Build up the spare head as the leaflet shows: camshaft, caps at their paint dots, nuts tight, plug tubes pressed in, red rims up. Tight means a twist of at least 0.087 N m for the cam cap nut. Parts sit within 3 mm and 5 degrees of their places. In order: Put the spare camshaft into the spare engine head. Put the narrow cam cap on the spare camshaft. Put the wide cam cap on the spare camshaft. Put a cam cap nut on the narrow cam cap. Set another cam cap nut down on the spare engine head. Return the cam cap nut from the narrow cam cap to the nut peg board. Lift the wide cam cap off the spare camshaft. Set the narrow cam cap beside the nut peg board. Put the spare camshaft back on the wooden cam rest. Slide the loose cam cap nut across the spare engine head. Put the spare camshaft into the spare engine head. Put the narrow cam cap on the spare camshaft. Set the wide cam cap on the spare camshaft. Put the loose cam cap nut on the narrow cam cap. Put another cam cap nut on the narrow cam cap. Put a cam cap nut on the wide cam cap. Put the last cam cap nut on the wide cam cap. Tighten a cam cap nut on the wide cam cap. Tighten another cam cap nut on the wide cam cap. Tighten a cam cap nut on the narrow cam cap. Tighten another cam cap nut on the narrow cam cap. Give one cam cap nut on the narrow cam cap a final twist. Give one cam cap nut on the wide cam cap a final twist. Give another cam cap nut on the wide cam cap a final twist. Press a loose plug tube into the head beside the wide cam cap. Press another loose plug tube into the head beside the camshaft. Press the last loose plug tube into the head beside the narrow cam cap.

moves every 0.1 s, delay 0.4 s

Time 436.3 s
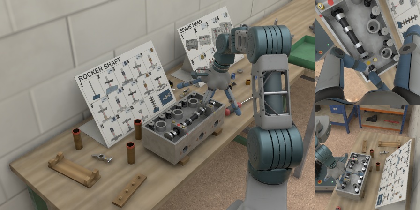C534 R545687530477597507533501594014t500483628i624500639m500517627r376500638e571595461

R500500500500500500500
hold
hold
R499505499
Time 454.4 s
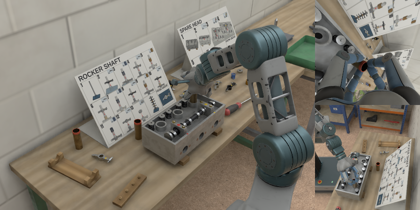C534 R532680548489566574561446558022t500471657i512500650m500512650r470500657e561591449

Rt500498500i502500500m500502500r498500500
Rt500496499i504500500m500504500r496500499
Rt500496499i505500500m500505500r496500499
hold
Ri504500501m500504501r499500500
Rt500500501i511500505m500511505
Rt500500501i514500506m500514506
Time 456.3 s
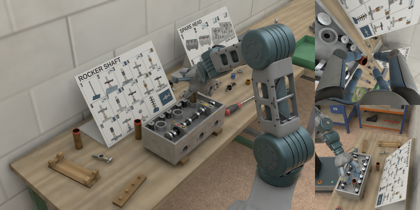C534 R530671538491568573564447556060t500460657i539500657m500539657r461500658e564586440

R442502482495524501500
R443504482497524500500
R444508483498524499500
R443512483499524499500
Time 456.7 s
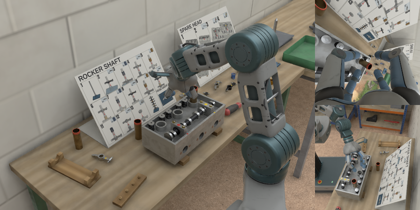C534 R510670530510575565580454540062t500459657i540500657m500540657r460500658e546588440

R445517483500523499500
R448522483502521498500
R457528486502518497500
R470533490502513498500e444542497
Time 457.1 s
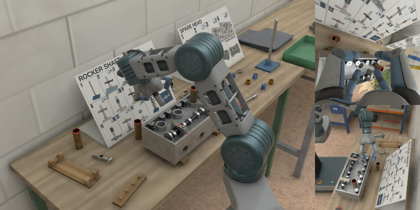C534 R490672523529577557588455515062t500459657i540500657m500540657r460500658e514597444

R486532496502507499500e468525498
R498523501e489510501
R502514503
hold
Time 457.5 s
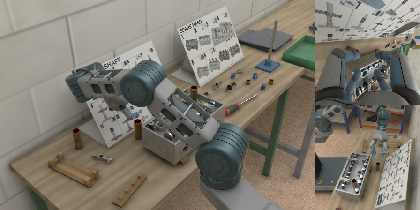C534 R471686516546575548588453490062t500459657i540500657m500540657r460500658e484616443

hold
hold
hold
R506508506
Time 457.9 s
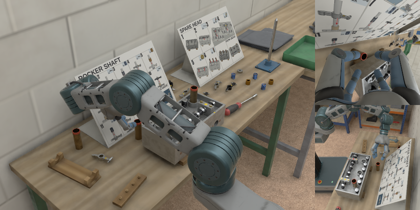C534 R472691517546574548588453488062t500459657i540500657m500540657r460500658e482619443

R511516510
R514520513
R512518512500500500500
R510516510
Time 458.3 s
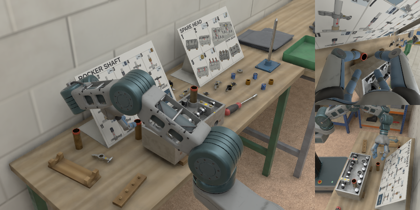C534 R472692517546574548588453489062t500459657i540500657m500540657r460500658e482619444

R508513509
R505508505
R502502502
hold
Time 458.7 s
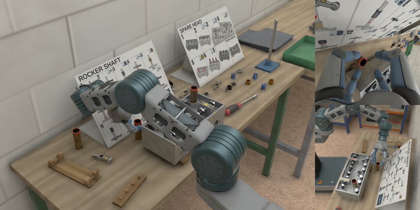C534 R478700523547574548587453488062t500459657i540500657m500540657r460500658e485622448

Rt500505500i494500500m500494500r507500500
R500500500t500511500i488500500m500488500r513500500
Rt500511500i488500500m500488500r513500500
Rt500511500i488500500m500488500r513500500
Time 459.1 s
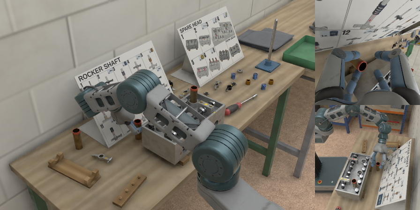C534 R479702524546574548587453488062t500460657i540500657m500540657r460500658e486623450

Rt500500499i499500499m500499499r503500498
Rt500502498i497500498m500497498r507500496
Rt500505497i494500496m500495496r512500494
Rr511500496
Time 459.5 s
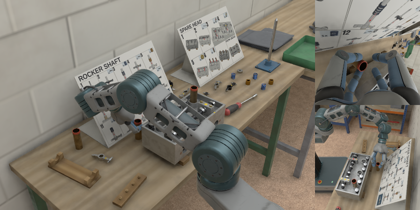C534 R479702524546574548587453488039t500469658i527500657m500527657r470500659e486622450

Rt500508498i494500498m500494498
hold
Rt500507498i499500500m500498500
hold
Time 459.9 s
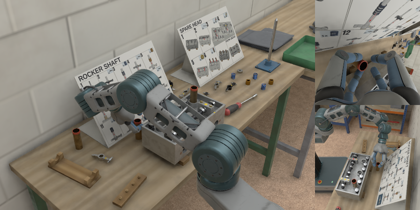C534 R479702524546574548587453488036t500468657i522500654m500523654r471500657e486623450

hold
R500487500t500511496i495500497m500495497r516499493
R501472500t500514494i490500495m500490495r521499490
R503456500499498500500
R507448500498495501500t500513495r521499491
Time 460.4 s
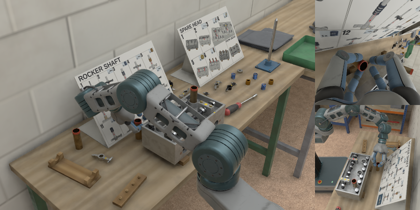C534 R479702524546574548587453488032t500469657i520500654m500520654r471500657e486623450

R516447502497488502500i498500499m500498499r521499491
R525452504495482502500
R530462504495478502500
R529473503496477502500
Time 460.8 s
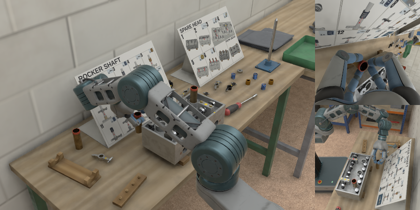C534 R479688524545575549588453491023t500470656i512500650m500512650r472500657e490613447

R529482503497477502500
R530488504498476502500
R530493504500476502500
R530495503501476502500
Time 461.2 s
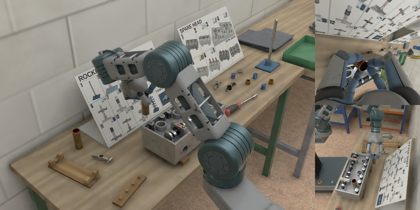C534 R489670526529579555588456518023t500470656i512500650m500512650r472500657e514593443

R529497503502476501500
R529498504504477501500e550494490
R527500504505479501500e544497492
R523502503504482500500
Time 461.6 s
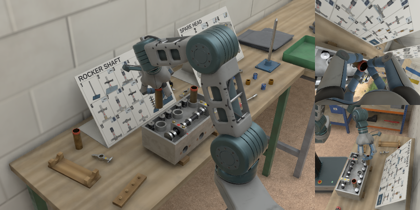C534 R503665528504579561574457551023t500470656i512500650m500512650r472500657e539585438

R514507502503488500500
R506511501
R502509501501498501500
hold
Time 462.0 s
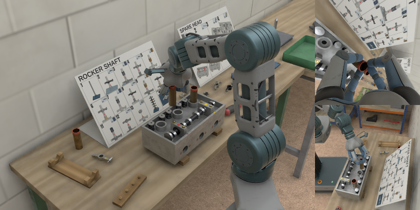C534 R513665530486576564558454567023t500470656i512500650m500512650r472500657e557583434

R501500500500500500500
hold
R500501500
R501506500498500501500r521499491
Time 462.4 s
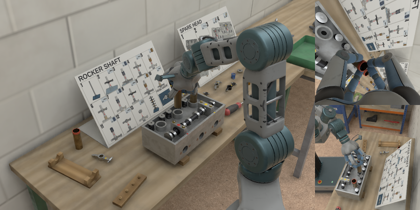C534 R515668530480574564552453571023t500470656i512500650m500512650r472500657e559584435

R502512500r521499491
R502512500498500501500r521499491
R501509499r521499491
R500507499r521499491
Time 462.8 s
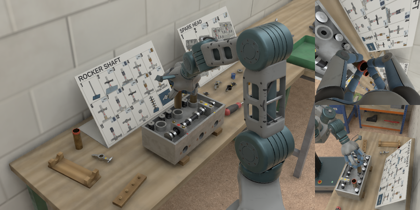C534 R515669530480574564552453571023t500470656i512500650m500512650r472500657e559584435

R500507500r521499491
R500507500r521499491
R500507499r521499491
R500509499r521499491
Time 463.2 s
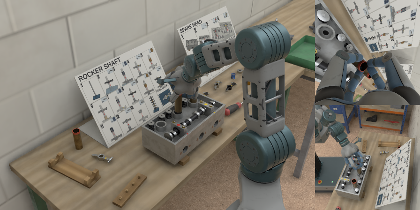C534 R516674530479576562553455572023t500470656i512500650m500512650r472500657e558584438

R500510500r521499491
R500508500r521498491
R500506500r521498491
R500506500r521498491
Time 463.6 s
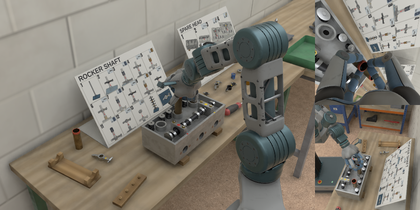C534 R516677530479576562553455572023t500470656i512500650m500512650r471500657e557585439

R500507500r520498491
R501506500r520498491
Ri499500500r520498491
Rr520498491
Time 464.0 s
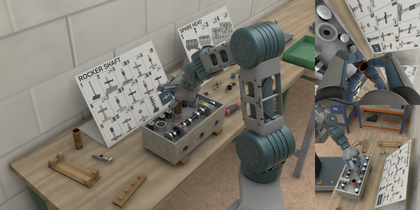C534 R516680530479575562553455572023t500470656i512500650m500512650r472500657e556585441

Rr520498491
R501505500r520498491
R500501500r520498491
R500498500500500500500r520498491
R500498500r520498491
Rr520498491
Rr520498491
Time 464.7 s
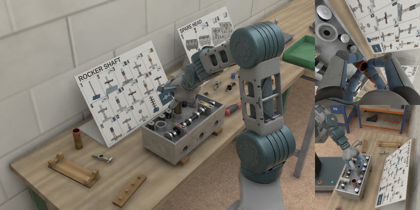C534 R515680530479576562553455572023t500470656i512500650m500512650r472500657e556585441

Rr520498491
Rt500510497r515498494
Rt500503499i499500500m500499500r505499498
Rt500499500i501500500m500501500r499500500
Rt500497500i503500501m500503501r497500500
Rt500496500i505500501m500505501r496500500
Rm500504500
Ri503500500m500503500
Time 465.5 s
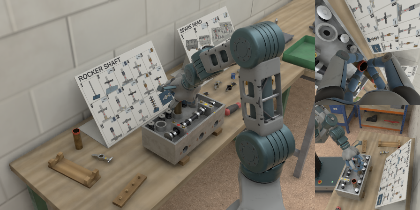C534 R515680530479575562553455572024t500469657i512500650m500512650r470500657e556585440

Rt500501500i510500503m500510503r498500500
Rt500501500i514500505m500513505
Rt500500501i514500505m500514505
Rt500499500i511500504m500511504
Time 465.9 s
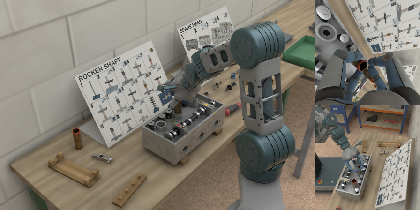C534 R515679530479575562553455572033t500465657i517500651m500517650r466500658e556585440

Ri507500502m500507503
Rm500505502
hold
hold
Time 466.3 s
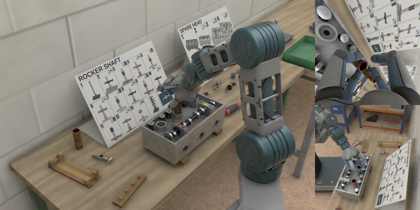C534 R515679530479575562553455572047t500465658i531500656m500531656r465500658e556585440

R503489491i501500500
R504479482t500495500i506500500m500505500r495500500
R496471477
R483472477501501500500r495500500
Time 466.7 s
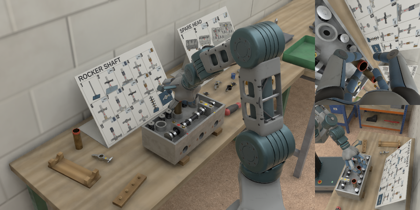C534 R516679530479575562553455572052t500465657i534500657m500535657r465500658e556585440

R464482481502501500500m500502500
R448493484502501500500
R440500486503502500500
R439501486503502500500e460503508
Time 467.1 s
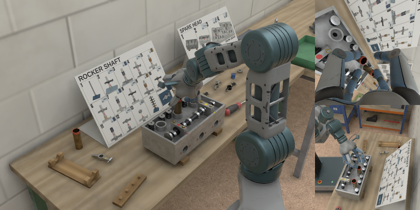C534 R512668521479574564554454571061t500460657i540500657m500540657r460500658e561582429

R440501485503501500500
R441502486503501500500
R440503486503501500500
R440504486504501500500
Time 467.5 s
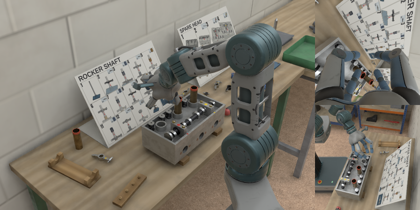C534 R490667515480572566555452569061t500460657i540500657m500540658r459500658e547583430

R442507486504501500500
R442510486503501501500
R442513486503501501500
R443516487503501500500
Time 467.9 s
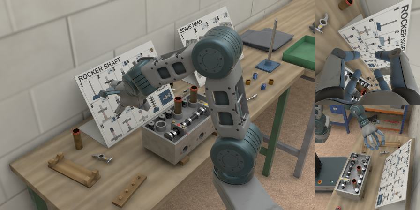C534 R465669508481569569556450566061t500460657i540500657m500540658r459500658e526586430

R444521487504501500500
R448525488
R460531491503500501500
R474534495
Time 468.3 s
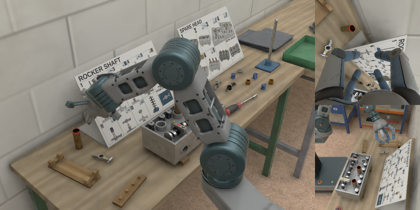C534 R441674502482567572558447563061t500460657i540500657m500540658r459500658e503593428

R487530501
R495521506
R500510506
R501503502500500500500
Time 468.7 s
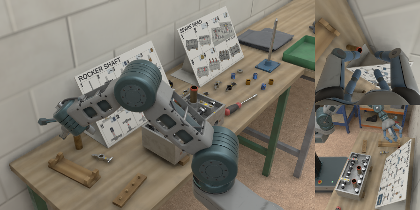C534 R423686497483564575559445560061t500460657i540500657m500540658r459500658e484605425

hold
R500500500
R500501502
R498507509
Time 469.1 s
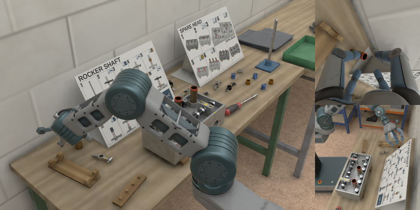C534 R422692499483564575559445560061t500460657i540500657m500540658r459500658e481609426

R496513516
R496516520
R496515519
R497513517
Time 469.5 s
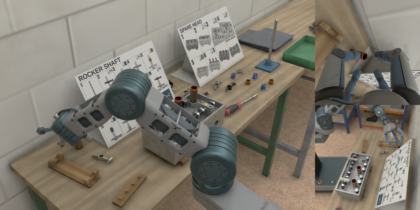C534 R421693500483564575559445560061t500460657i540500657m500540658r459500658e481610427

R497511514
R498507508
hold
hold
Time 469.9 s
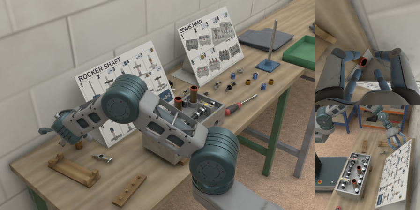C534 R419700509483564575559445560061t500460657i540500657m500540658r459500658e478617431

Rt500505500i495500500m500494500r506500500
Rt500511500i489500500m500488500r512500500
Rt500511500i489500500m500488500r512500500
Rt500511500i489500500m500488500r513500500
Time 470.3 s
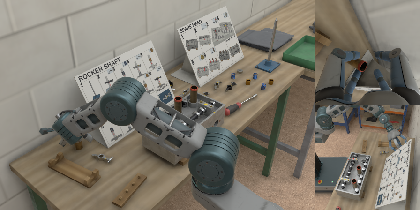C534 R419702510483564575559445560061t500460657i540500657m500540658r459500658e477619433

Rt500499500i490500500m500495500r501500500
Ri496500500m500495500
Ri496500500m500496500
Rt500506499i498500499m500496499r509500498
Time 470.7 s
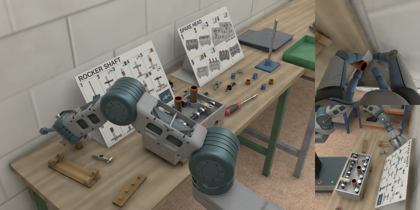C534 R419702510483564575559445560040t500470658i529500657m500528658r469500658e477619433

Rt500510498i494500497m500492496r514500496
Rt500511497i492500496m500491495r515500495
hold
R500497500t500510496i494500497m500494497r516500493
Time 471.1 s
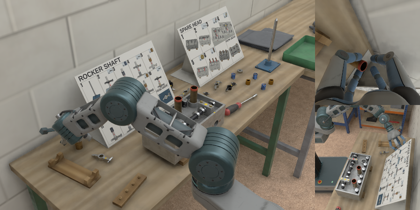C534 R419702510483564575559445560034t500469658i523500657m500522657r470500658e477619433

R500486500t500514494i490500495m500491495r523500490
R501473500t500515494i490500495m500491495r524500489
R504459499
R509449500500499500500i495500497r524500489
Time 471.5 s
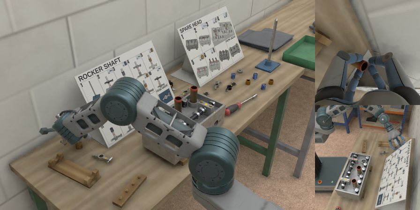C534 R419701510483564575559445560025t500471657i516500653m500514653r471500658e477619433

R521448500500498500500e534466498
R533453500500498500500e543465499
R543460500499497500500
R548467499499496500500
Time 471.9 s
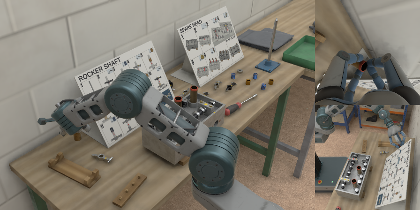C534 R421685510482563575558445560020t500471657i511500651m500510650r471500658e483609431

R553474499499496499500
R556480499499496499500
R558486500500496499500
R559491500500496500500
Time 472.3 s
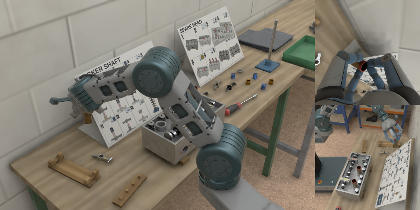C534 R437668510478564574555446563020t500471657i511500651m500510650r471500658e504594431

R559496499499496500500
R559499499499496500500
R560501499499495499500
R559504499499495499500
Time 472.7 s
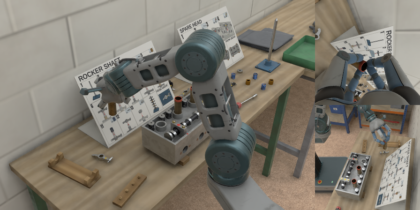C534 R465661511473563572551445567020t500471657i511500651m500510650r471500658e529585429

R553508499500496500500
R543511499500497500500e534500494
R525515499e518500503
R510517500e502501508
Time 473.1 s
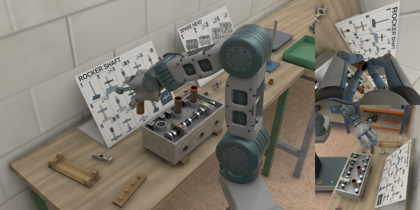C534 R487661511469564570546445570020t500471657i511500651m500510650r471500658e552582425

R500512500e496501507
Re499500502
hold
hold
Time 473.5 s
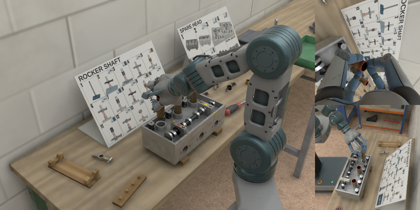C534 R499667511467564570544445571020t500471657i511500651m500510650r471500658e560582426

R500506500
R501512499
R501512499e496501508
R500509499500500499500e498501507
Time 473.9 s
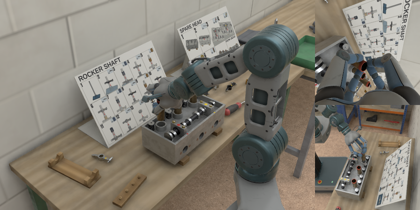C534 R499668511467564570544445571020t500471657i511500651m500510650r471500658e560582427

R501506499e498502505
R499506500
R500507500
R500508500
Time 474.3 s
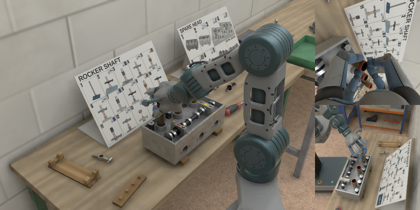C534 R499673511468564570544445571020t500471657i511500651m500510650r471500658e558583429

R500509499
R500509500e497503506
R500508500e499504506
R501506500
